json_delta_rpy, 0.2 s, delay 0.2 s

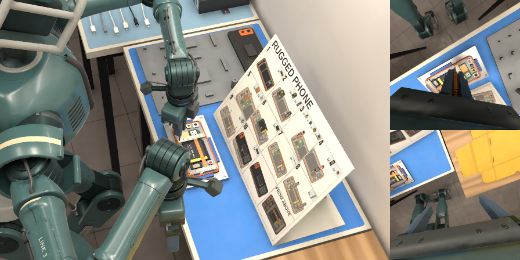R 300 -328 254, 0 0 -100, 0 -100 0, 110. L 368 28 79, 0 0 -100, 57 82 0, 12. Base. Camera 233 -949 1360, 11 60 -79, 99 -14 2

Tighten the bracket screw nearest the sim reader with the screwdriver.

{"left": {"position": {"x": 0.3, "y": 0.3, "z": 5.0}, "rotation": {"roll": 0.2, "pitch": -0.3, "yaw": 1.7}, "grip": 0.00}}
